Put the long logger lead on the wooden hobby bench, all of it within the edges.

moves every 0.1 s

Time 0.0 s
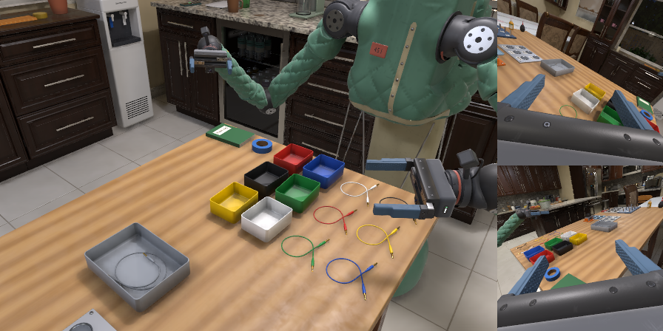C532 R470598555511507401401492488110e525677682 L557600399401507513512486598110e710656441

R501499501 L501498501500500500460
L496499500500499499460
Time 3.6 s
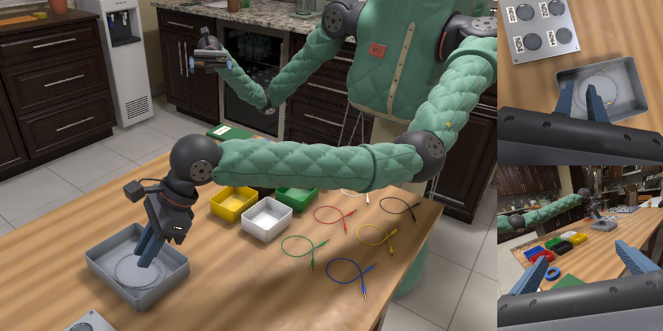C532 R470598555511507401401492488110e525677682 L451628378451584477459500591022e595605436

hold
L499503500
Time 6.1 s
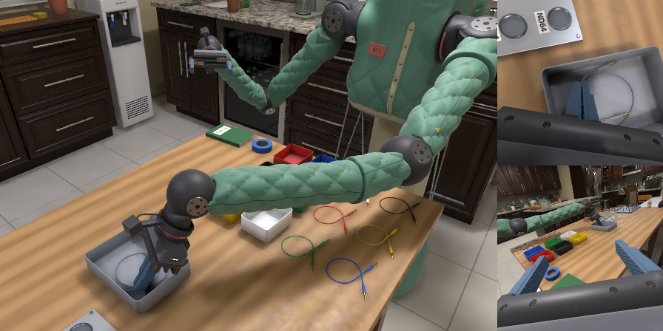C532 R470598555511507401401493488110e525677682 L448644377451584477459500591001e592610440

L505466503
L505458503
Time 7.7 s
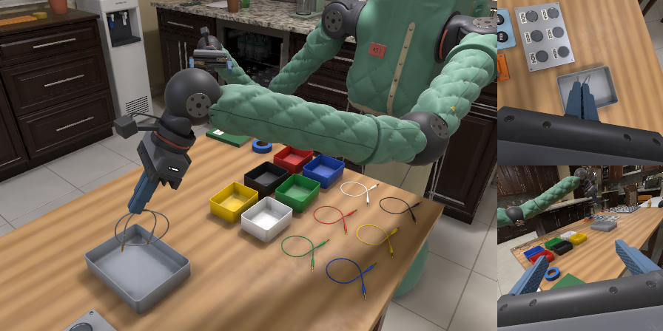C532 R470598555511507401401492488110e525677682 L452601381451584477459500591001e593593434

hold
hold
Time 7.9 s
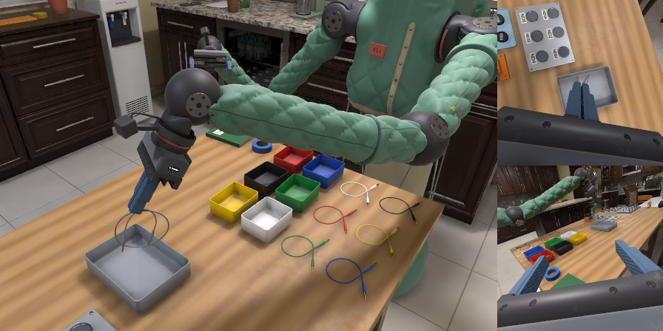C532 R470598555511507401401492488110e525677682 L452601381451584477459500591001e593593434

hold
hold
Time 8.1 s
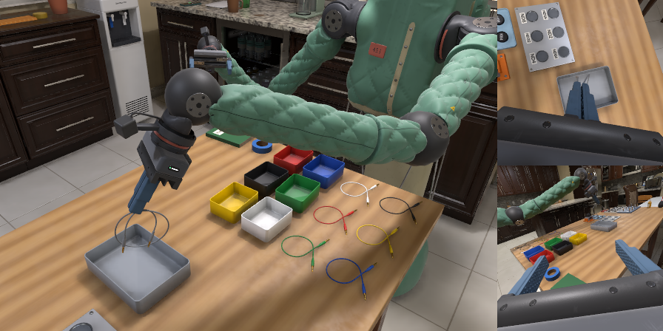C532 R470598555511507401401492488110e525677682 L452601381451584477459500591001e593593434

hold
hold
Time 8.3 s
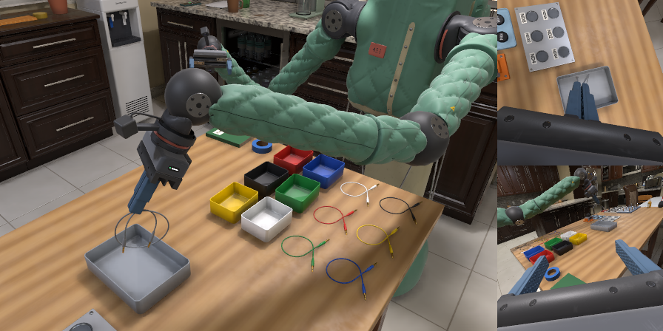C532 R470598555511507401401492488110e525677682 L452601381451584477459500591001e593593434

hold
L508498500500499500500
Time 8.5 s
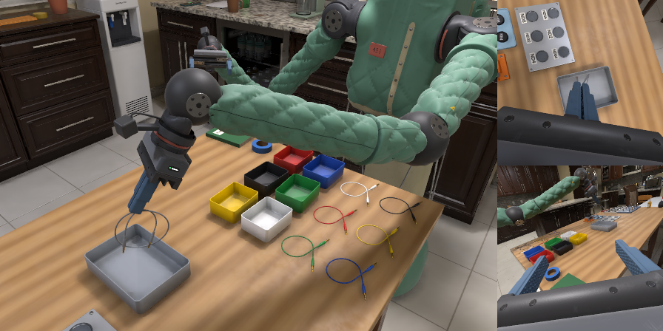C532 R470598555511507401401492488110e525677682 L452601381451584477459500591001e593593434

L515499500500497500500
L526499498501495500500
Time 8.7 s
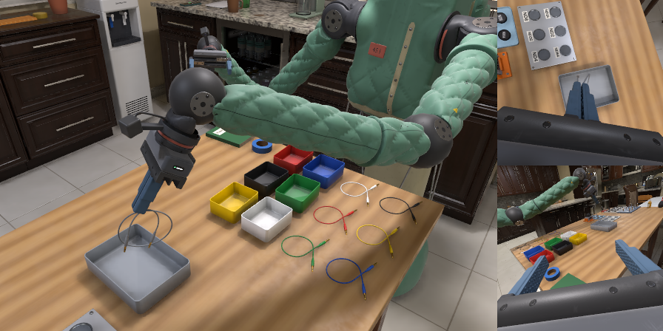C532 R470598555511507401401493488110e525677682 L454601380451584476457500590001e596594433

L535499498501494500500
L544498497501492500500
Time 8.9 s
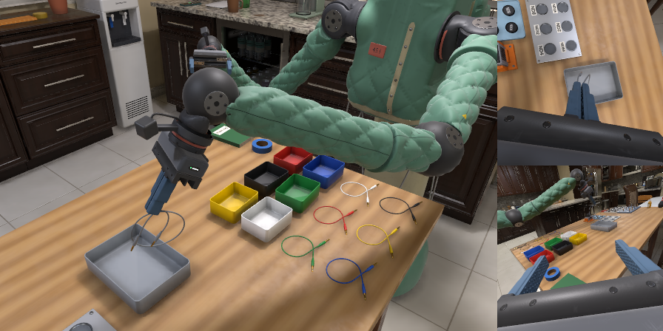C532 R470598555511507401401492488110e525677682 L461601380452584475453500588001e602597429

L550499498501490499500e532520486
L553500498501490499500e534521487
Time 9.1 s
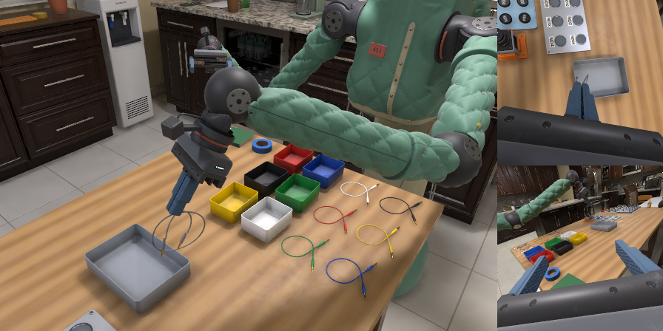C532 R470598555511507401401492488110e525677682 L471601379454584472447500585001e610602425

L553505498501490499500
L547515497501490499500
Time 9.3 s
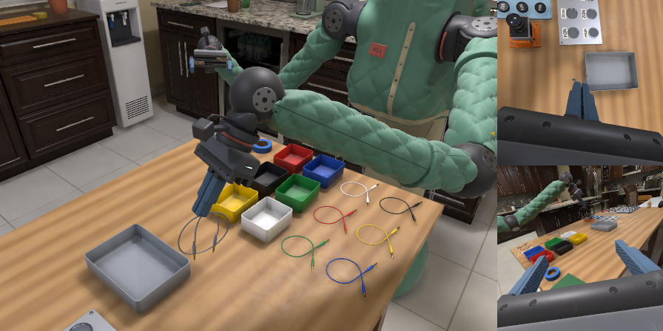C532 R470598555511507401401492488110e525677682 L482602379457585469441500581001e619606422

L541526497501490499500
L528539497501490499500
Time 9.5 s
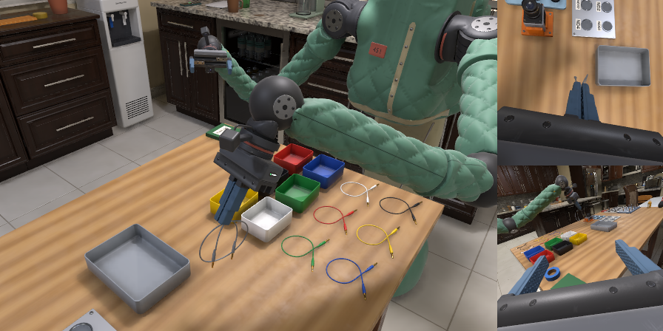C532 R470598555511507401401492488110e525677682 L491607378460585466435500576001e626611420

L516545495501490499500
L512548494501492499500
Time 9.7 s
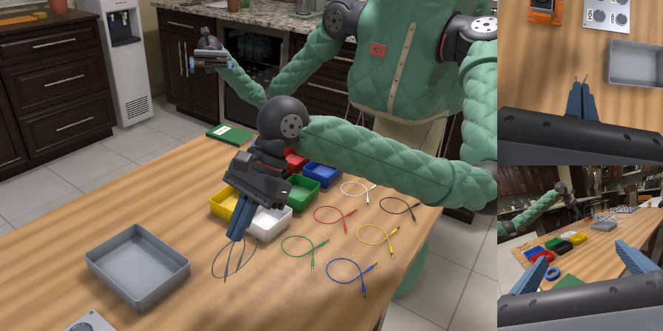C532 R470598555511507401401492488110e525677682 L494617377463585464430500571001e630616421

R501498501 L514543492501495499500
L515535491500497499500e510520505
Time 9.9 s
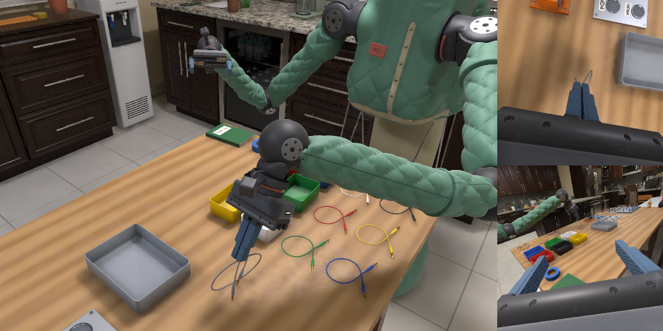C532 R470598555511507401401493488110e525677682 L497627376465586463427500568001e633620421

R502498500 L514527492500499500500
L513524494
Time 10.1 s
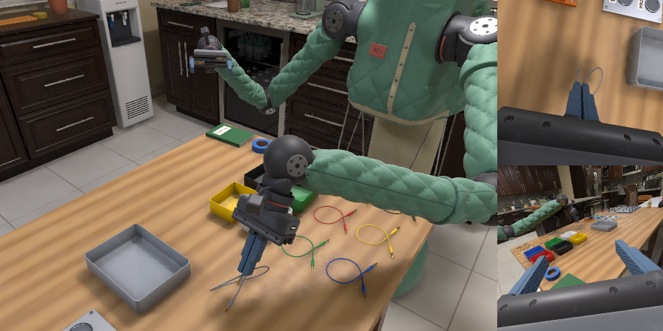C532 R470598555511507401401492488110e525677682 L499633374466586462426500567001e636624422

L512522494
L511520494
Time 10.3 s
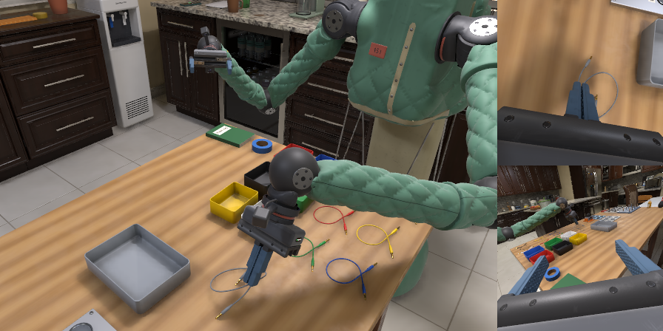C532 R470598555511507401401492488110e525677682 L502638372465586462426500568001e639626422

L511520494
L509516495
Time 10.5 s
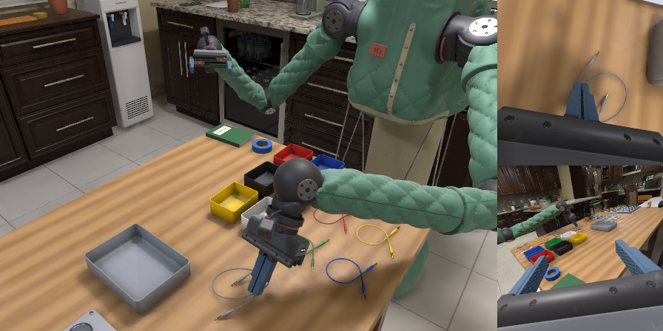C532 R470598555511507401401492488110e525677682 L504643371465586463426500568001e641628422

L507512496
L504506498
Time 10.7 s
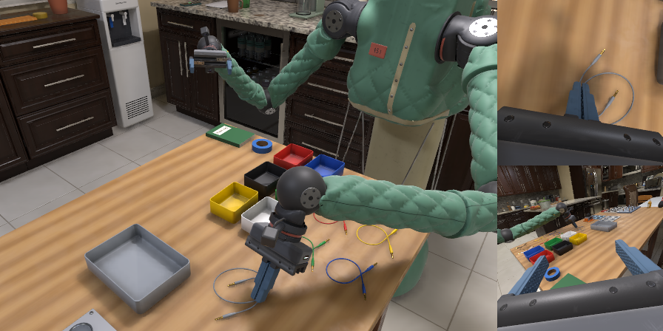C532 R470598555511507401401492488110e525677682 L505646370465586462426500567001e643629422

hold
hold
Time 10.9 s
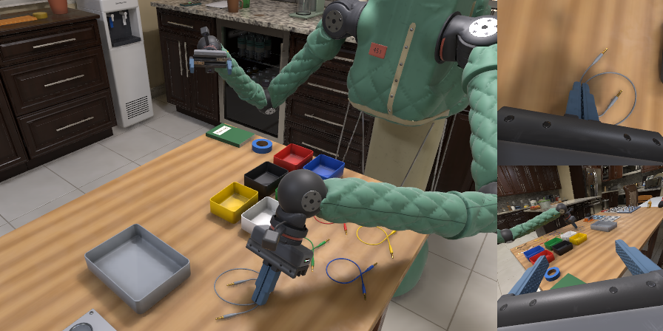C532 R470598555511507401401492488110e525677682 L505647370465586463426500568001e643630422

hold
hold
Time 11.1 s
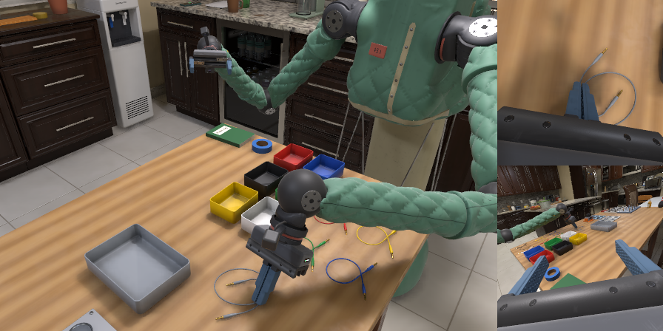C532 R470598555511507401401492488110e525677682 L505646370465586462426500567001e643630422

hold
hold
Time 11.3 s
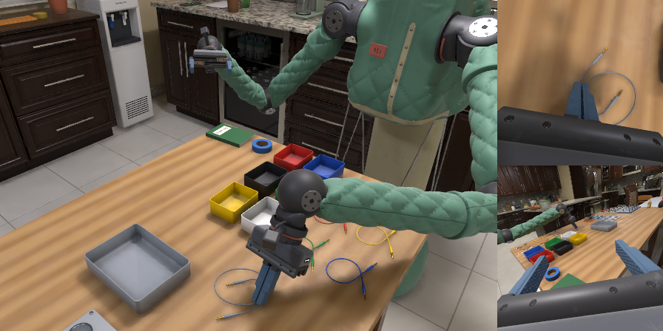C532 R470598555511507401401492488110e525677682 L505646370465586462426500567001e643630422

hold
L501499500500500500535
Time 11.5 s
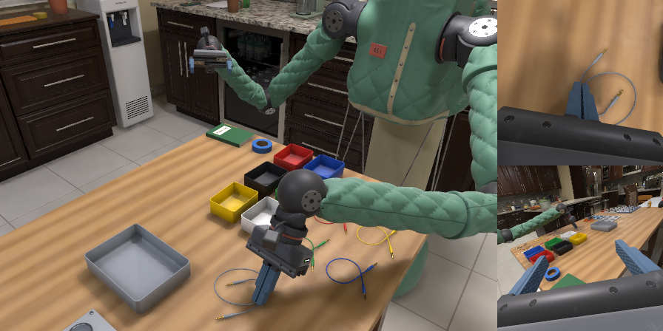C532 R470598555511507401401492488110e525677682 L505646370465586462426500567001e643629422

hold
hold
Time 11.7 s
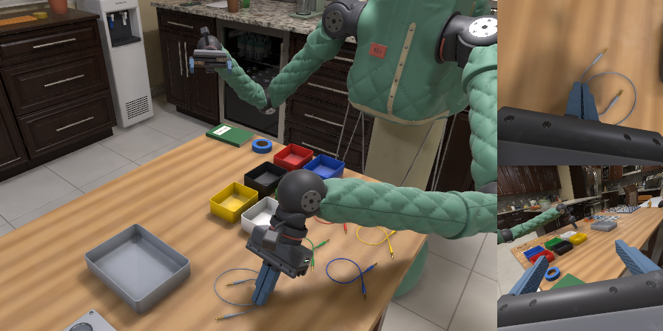C532 R470598555511507401401492488110e525677682 L505647370466586462426500567004e643629422

hold
hold
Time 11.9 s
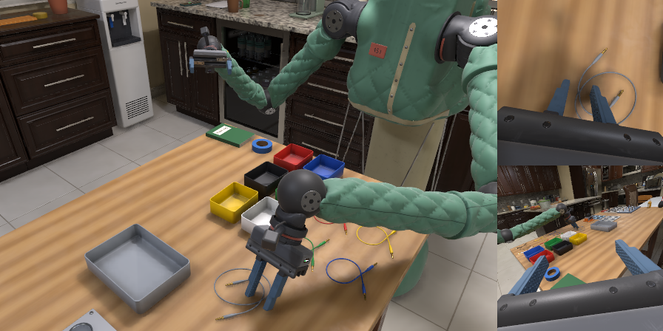C532 R470598555511507401401492488110e525677682 L505647370466586462426500567036e643629422

hold
hold
